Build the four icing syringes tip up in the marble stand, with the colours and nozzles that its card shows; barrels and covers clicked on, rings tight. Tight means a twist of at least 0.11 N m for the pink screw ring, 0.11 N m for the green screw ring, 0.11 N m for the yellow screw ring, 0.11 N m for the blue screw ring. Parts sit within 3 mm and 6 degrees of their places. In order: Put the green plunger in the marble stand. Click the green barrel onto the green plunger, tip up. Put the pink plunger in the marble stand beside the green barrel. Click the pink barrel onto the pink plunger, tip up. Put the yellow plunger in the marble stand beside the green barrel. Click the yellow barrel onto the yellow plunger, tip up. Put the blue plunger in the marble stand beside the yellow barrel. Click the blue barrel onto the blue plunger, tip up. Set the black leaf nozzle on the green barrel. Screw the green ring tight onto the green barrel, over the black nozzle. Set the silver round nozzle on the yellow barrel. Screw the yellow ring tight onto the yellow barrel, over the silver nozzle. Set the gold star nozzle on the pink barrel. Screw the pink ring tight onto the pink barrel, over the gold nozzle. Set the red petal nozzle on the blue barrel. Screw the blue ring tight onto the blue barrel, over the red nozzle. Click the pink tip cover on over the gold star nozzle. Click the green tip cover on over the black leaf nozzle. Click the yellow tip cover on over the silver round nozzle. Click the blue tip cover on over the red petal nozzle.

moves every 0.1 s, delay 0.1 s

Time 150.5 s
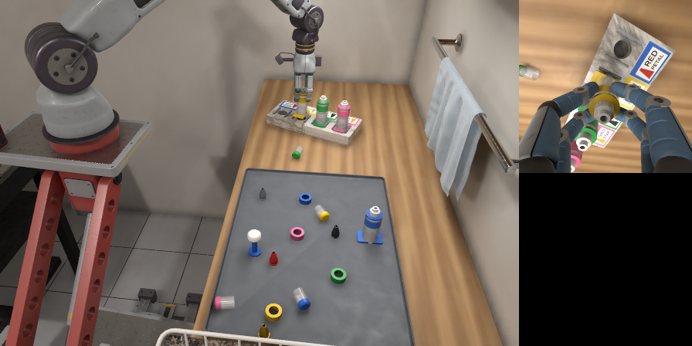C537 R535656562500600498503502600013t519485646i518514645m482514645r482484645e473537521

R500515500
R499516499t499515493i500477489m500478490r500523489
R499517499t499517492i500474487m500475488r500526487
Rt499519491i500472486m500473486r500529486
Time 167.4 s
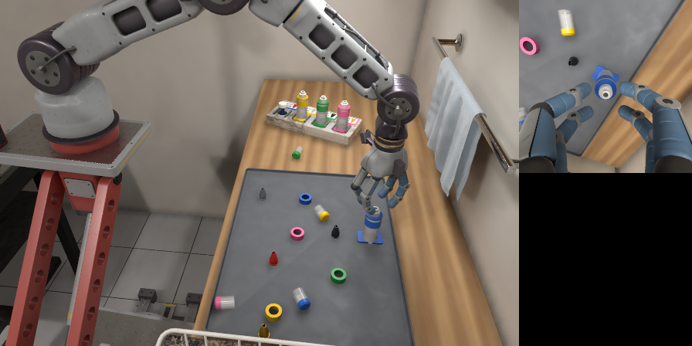C537 R566654429500600500592500538035t518474646i518526646m482525646r482475646e488541446

R500521500
R501523500
R501523500
R500519500
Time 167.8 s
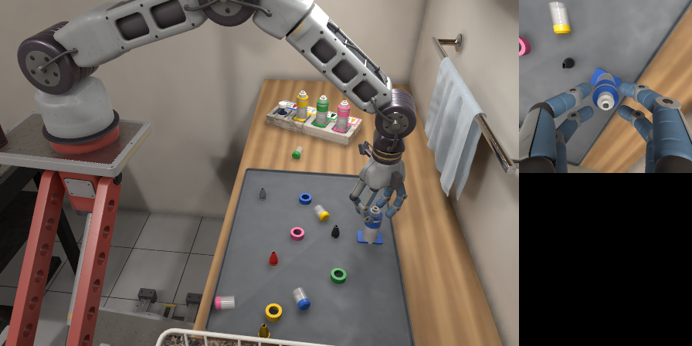C537 R566663429500600500592500538035t518474646i518526646m482525646r482475646e490546446

R499513500
hold
hold
hold
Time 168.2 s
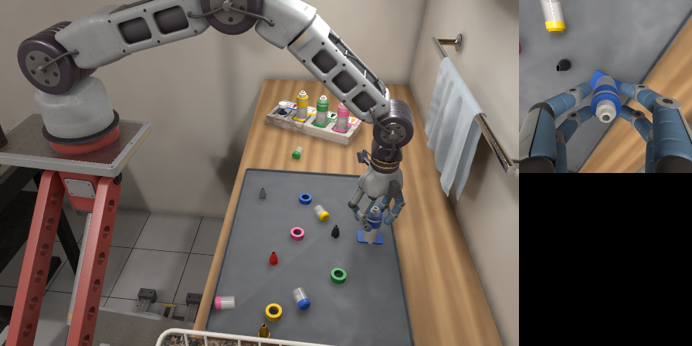C537 R566667429500600500592500538035t518474646i518526646m482525646r482475646e491549446

Rt500502500i500498500m500498500r500502500
R501500500500499501500t500504500i500495500m500495500r500505500
Rt500504500
R500500500500500500500t500504500i500495500m500495500r500505500
Rt500504500i500495500m500495500r500505500
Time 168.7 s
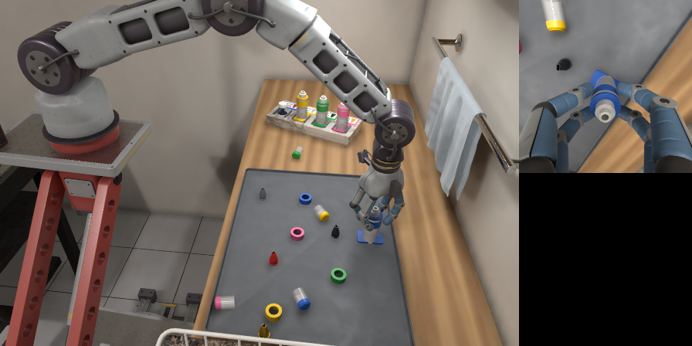C537 R566667429499600500592501539027t518478646i518521646m482521646r482479646e491550446

R500500500t500504500i500495500m500495500r500505500
Rt500504500i500495500m500495500r500505500
Rt500499500i500500499m500495500r500501500
Rt500507497i500488496m500489496r500511496
Rt500516493i500477489m500478489r500523489
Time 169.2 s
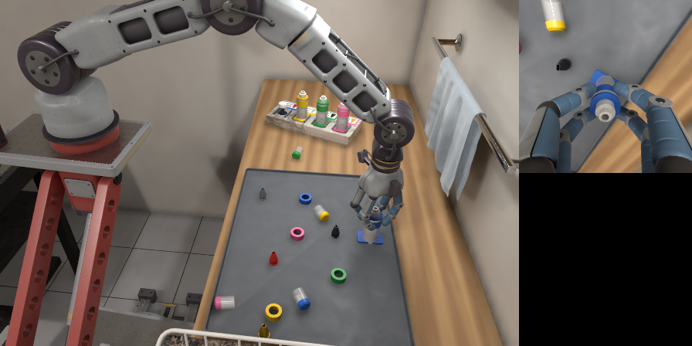C537 R566667429500600500592500539021t518481647i518518647m482517647r482482647e491550446

Rt500517493i500477490m500478489r500524489
Rt500515494i500480491m500480491r500522490
R500499501m500481492r500521491
R498495505
